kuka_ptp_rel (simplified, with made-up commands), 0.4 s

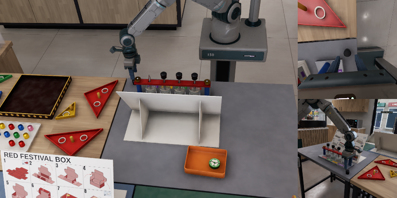R joints 37 44 -26 96 24 47 15, 372 -446 69, -1 1 -100, -100 -2 1, 46. Torso joints 529. Base. Camera 1677 3 1202, -69 -20 -69, -19 98 -10

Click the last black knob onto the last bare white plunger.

PTP_REL {A1 0.41, A2 1.16, A3 0.55, A4 -0.05, A5 0.50, A6 -1.09, A7 -0.35}
